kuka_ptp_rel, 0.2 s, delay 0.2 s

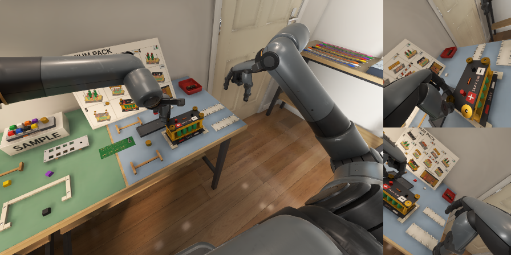R joints 9 61 17 124 65 -90 17, 514 -383 178, 1 1 -100, 99 16 1, 53, tips 17 -1 124, 28 93 126, 6 44 75, -13 40 67. L joints 104 35 -94 86 -102 52 -122, 561 -111 100, 0 0 -100, -92 40 0, 5, tips 16 -31 123, 25 -60 125, 6 -45 63, -14 -42 56. Torso joints 551. Base. Camera 124 -32 505, 63 -27 -73, -39 -92 0

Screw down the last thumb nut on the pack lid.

R: PTP_REL {A1 -0.02, A2 0.00, A3 0.07, A4 -0.02, A5 0.05, A6 -0.02, A7 -0.04}
R: GRIP(52.6)
L: PTP_REL {A1 0.63, A2 0.03, A3 -0.94, A4 -0.23, A5 1.39, A6 -0.97, A7 -1.36}
L: GRIP(0.0)
